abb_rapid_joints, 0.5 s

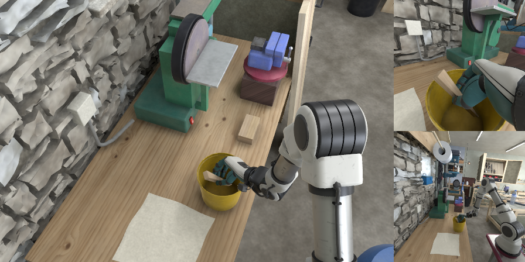R joints 64 40 3 132 138 49 -135, 640 -493 130, 53 20 -83, 57 -80 17, 15, tips 15 30 124, 21 60 126, 4 60 126, -12 55 122. Camera 478 44 1111, 24 -56 -79, -93 -37 -2
MoveAbsJ [64.2,39.5,2.6,132.1,137.6,48.9,-134.6], vmax, fine, tool0;
g_MoveTo 14.8;
Set_thumb [15.2,30.3,124.4];
Set_index [20.9,60.5,125.5];
Set_middle [4.0,59.7,125.6];
Set_ring [-12.4,54.8,121.9];

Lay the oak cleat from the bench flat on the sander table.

MoveAbsJ [66.5,29.2,2.3,127.7,122.1,38.6,-130.0], vmax, fine, tool0;
g_MoveTo 80.2;
Set_thumb [15.0,-4.4,124.4];
Set_index [20.9,98.4,125.0];
Set_middle [3.9,98.7,125.5];
Set_ring [-12.5,97.8,121.6];
